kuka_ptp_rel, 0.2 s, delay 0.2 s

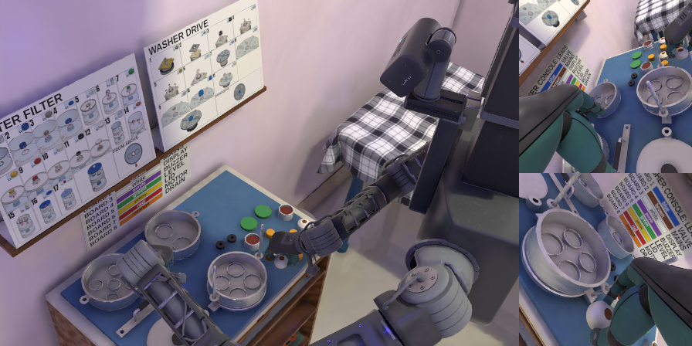R joints 20 27 -67 114 -13 -94 61, 398 -83 91, 2 -27 -96, 100 0 2, 21, tips 15 22 124, 15 72 125, 6 44 68, -10 41 60. L joints 51 40 -46 79 86 -74 -50, 602 213 245, 0 0 -100, -29 96 0, 96, tips 15 12 123, 21 -106 124, 4 -106 125, -13 -107 122. Torso joints 456. Base. Camera 156 933 1390, 23 -69 -68, -93 -37 7

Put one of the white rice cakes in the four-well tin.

R: PTP_REL {A1 4.63, A2 -1.44, A3 1.21, A4 -5.08, A5 4.61, A6 4.67, A7 -4.40}
R: GRIP(5.2)
R: SET_thumb({thumb_x 0.4, thumb_y 1.3, thumb_z 0.2})
R: SET_index({index_x -0.2, index_y -0.9, index_z -0.2})
L: PTP_REL {A1 -0.02, A2 0.07, A3 0.02, A4 0.09, A5 0.02, A6 -0.03, A7 0.04}
